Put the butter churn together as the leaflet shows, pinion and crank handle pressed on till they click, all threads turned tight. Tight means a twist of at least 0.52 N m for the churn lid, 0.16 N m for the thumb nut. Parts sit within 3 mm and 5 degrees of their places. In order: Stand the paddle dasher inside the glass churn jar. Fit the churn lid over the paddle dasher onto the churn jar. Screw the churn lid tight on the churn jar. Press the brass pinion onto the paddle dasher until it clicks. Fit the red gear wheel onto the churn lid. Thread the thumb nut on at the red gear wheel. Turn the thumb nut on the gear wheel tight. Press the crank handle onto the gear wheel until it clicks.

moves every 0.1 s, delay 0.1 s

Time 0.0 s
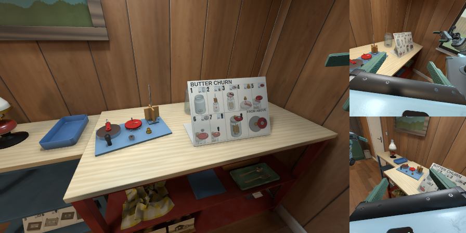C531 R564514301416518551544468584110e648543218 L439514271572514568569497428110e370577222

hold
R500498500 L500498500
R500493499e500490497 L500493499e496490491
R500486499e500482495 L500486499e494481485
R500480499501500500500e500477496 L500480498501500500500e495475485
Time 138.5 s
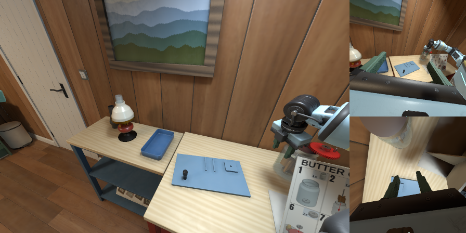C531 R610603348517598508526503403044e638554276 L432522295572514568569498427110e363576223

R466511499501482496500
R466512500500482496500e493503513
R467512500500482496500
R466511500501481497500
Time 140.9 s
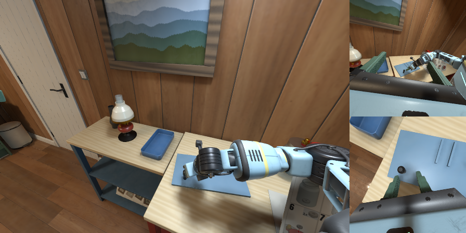C531 R521632346484587546594500533044e604573309 L432522295572514568569498427110e363576223

hold
R500500500
hold
R500501501
R498507505
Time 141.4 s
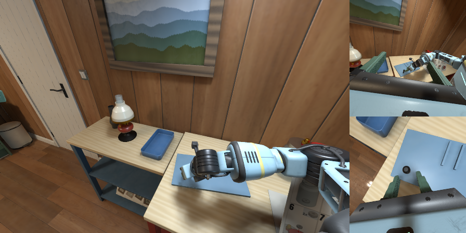C531 R517633346480587546592500539044e603574310 L432522295572514568569498427110e363576223

R495513509
R493517511
R494518511
R496516509
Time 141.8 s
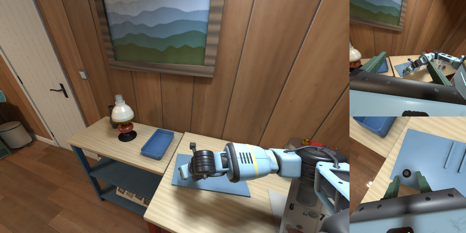C531 R515638349481587546592500539044e600577310 L432522295572514568569498427110e363576223

R497512507
R498507504
hold
hold
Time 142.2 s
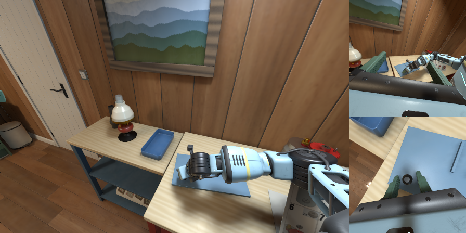C531 R513643352481587546592500539044e598579311 L432522295572514568569498427110e363576223

R501500500500500500460
R501500500500500500460
R500500500500500500460
hold
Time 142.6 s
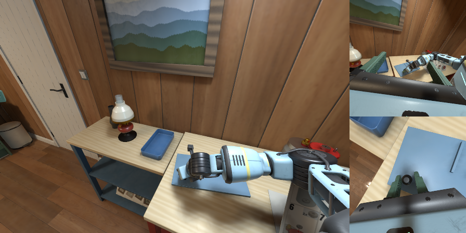C531 R513644353481587546592500539034e598579311 L432522295572514568569498427110e363576223

hold
hold
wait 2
R506487500500501500500
R514474499500503500500e513484499
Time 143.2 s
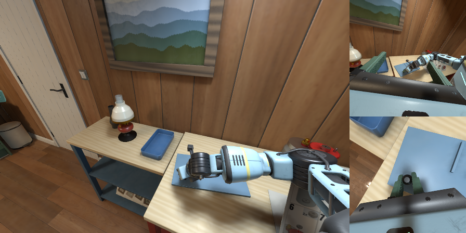C531 R514643352481587546592500539022e598579311 L432522295572514568569498427110e363576223

R530472498500508500500e523481494
R544477497499512500500e532483486
R551478498499514500500e535485481
R552478498500514500500e534484479
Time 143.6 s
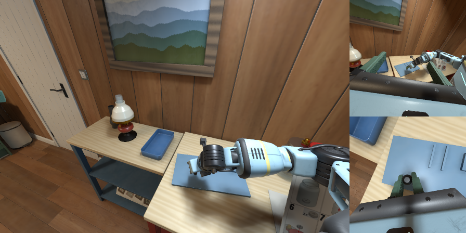C531 R528631352487587548597500526022e607572307 L432522295572514568568498427110e363576223

R552480497500514500500e533484477
R552479497500514499500e531483475
R552478498500514499500
R552478498500515500500
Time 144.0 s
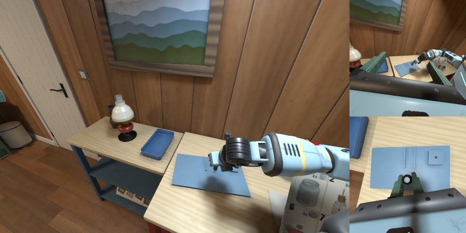C531 R551622351498587550600500505022e622565297 L432522295572514568568498427110e363576223

R552480497500514500500
R552478497500514500500
R552478496500514500500
R552478496500514500500
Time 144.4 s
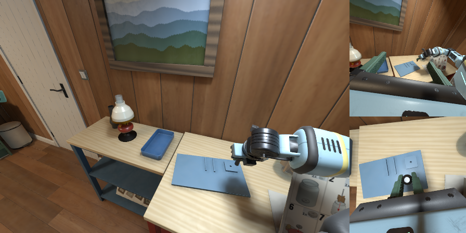C531 R574613349508587549599500483022e633559284 L432522295572514568568498427110e363576223

R551479497500514500500
R552478497500515499500
R551479496499514499500
R551479496500514500500
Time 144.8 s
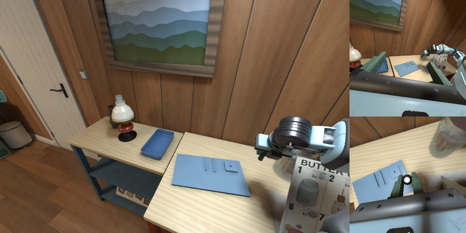C531 R596603348519587546593500463022e641553270 L432522295572514568568498427110e363576223

R552478496500514500500
R552478496500514500500e506498479
R551479496500514500500e504499482
R551479496500514500500
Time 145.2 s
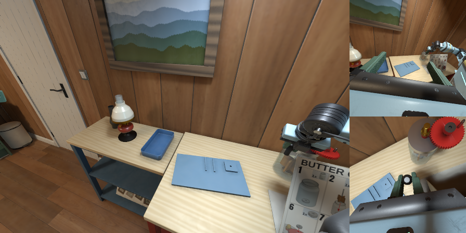C531 R619594346528587541583500444022e644550259 L432522295572514568568498427110e363576223

R552481495500514500500
R553485495500515499500
R554489496500515499500
R553493496500514500500
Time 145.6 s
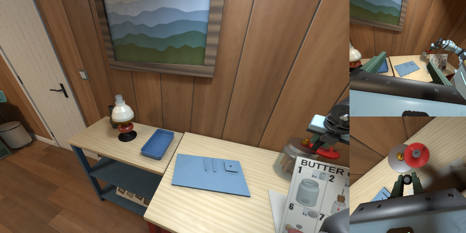C531 R642586344536587534569500427022e645549253 L432522295572514568569498427110e363576223

R544498496500511500500
R531500497500508499500
R516500498
R505500500
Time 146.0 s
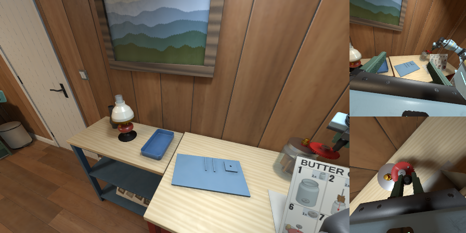C531 R659585343541587528557500418022e645548251 L432522295572514568569498427110e363576223

R500500500500500500500
hold
R501500501
R508500507
R515501512
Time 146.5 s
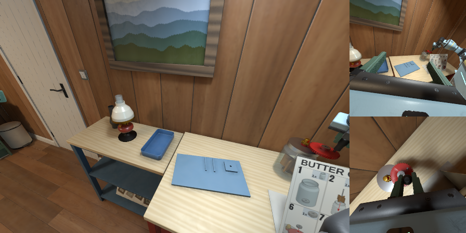C531 R659585343541587528557500418022e645548251 L432522295572514568569498427110e363576223

R516501512
R514502509
R508504505
R502506501
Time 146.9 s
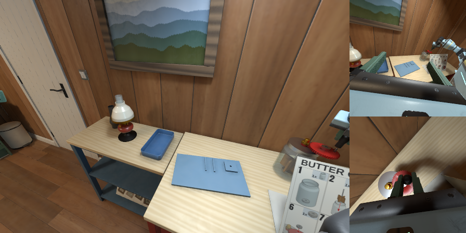C531 R665586347541587528557500418022e645548255 L432522295572514568569498427110e363576223

R500507500
R500506500
R500506500
R500506500
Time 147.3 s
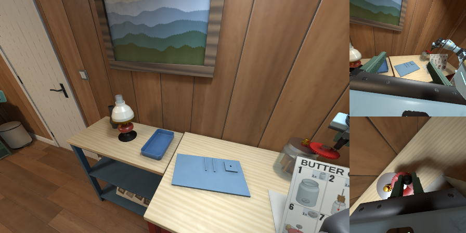C531 R666589348541587528557500418022e645548256 L432522295572514568569498427110e363576223

hold
hold
hold
R500505500
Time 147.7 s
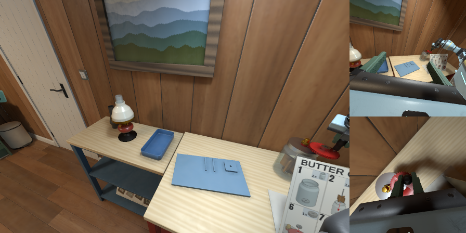C531 R666590348541587528557500418022e645548255 L432522295572514568569498427110e363576223

R500509500
R500509500
R500507500
R501507501
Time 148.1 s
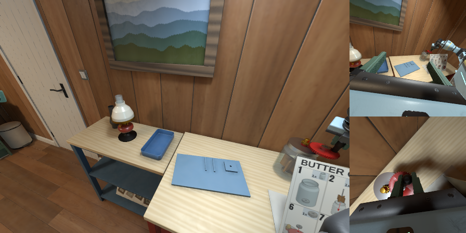C531 R666593348541587528557500418022e645548255 L432522295572514568569498427110e363576223

R501510501
R501512501
R501514501e500505501
R501514501
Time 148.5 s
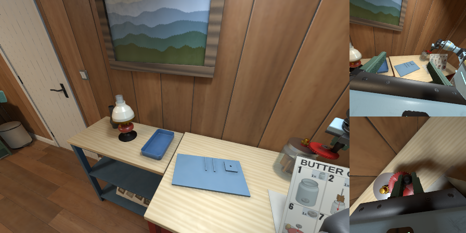C531 R667593348542586529557500418022e645548255 L432522295572514568568498427110e364577224

R501514501498500501500
hold
hold
R500509501
R499504501
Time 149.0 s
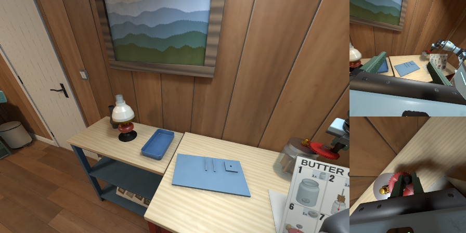C531 R667593348542586530557501418022e646549255 L432522295572514568568498427110e364576224

R499500501
R498496500
R498495500
hold
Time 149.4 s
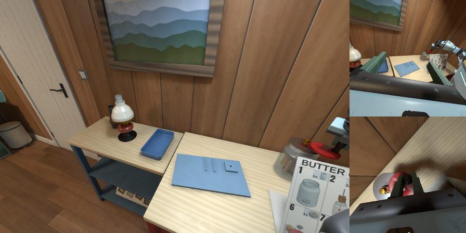C531 R666593347541587528557500418022e645549255 L432522295572514568569498427110e363576223

hold
hold
R499498500
R499500500501500500522
R499501500
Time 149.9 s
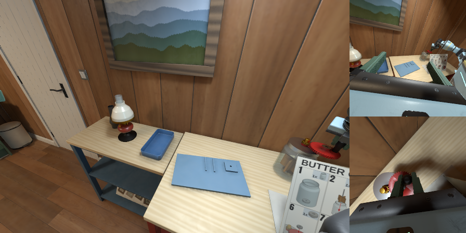C531 R666593347541587528557499418022e645549255 L432521295572514568569498427110e363576223

hold
hold
R499500499
R495491496
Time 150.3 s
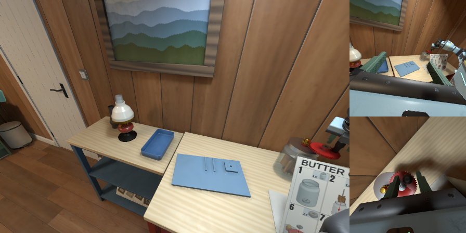C531 R666593348541587528557500418044e645549255 L432522295572514568569498427110e363576223

R490481493500500500526
R482474488
R476472483
R472476480
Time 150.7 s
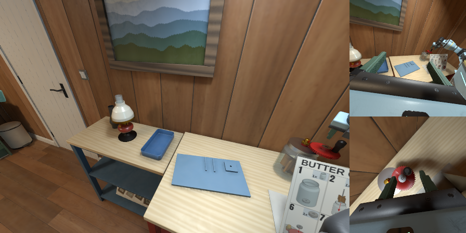C531 R660584344541586529557500418068e645548253 L432522295572514568568498427110e363576223

R470480480
R475486483
R483491488
R492496494
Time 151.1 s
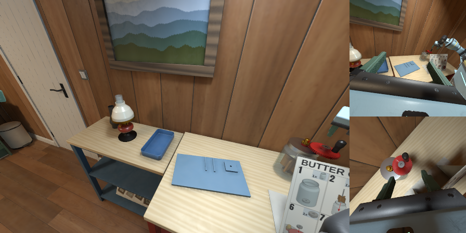C531 R649576336541586529557500418070e646547248 L432522295572514568568498427110e363576223

R497499498
hold
hold
hold
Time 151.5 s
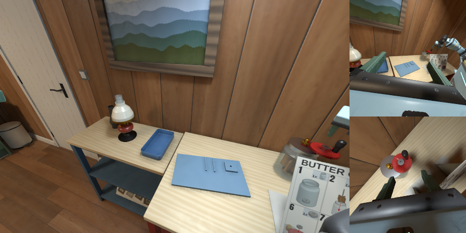C531 R648575335541587528557500418070e646547247 L432522295572514568568498427110e363576223

hold
hold
hold
hold
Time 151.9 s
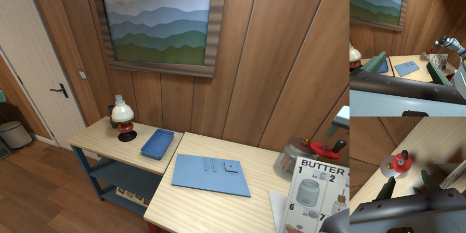C531 R648575335541587528557500418070e646547247 L432522295572514568569498427110e363576223

hold
hold
hold
hold
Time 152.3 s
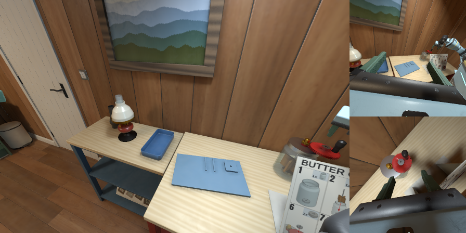C531 R648575335541587528557500418070e646547247 L432522295572514568569498427110e363576223

done
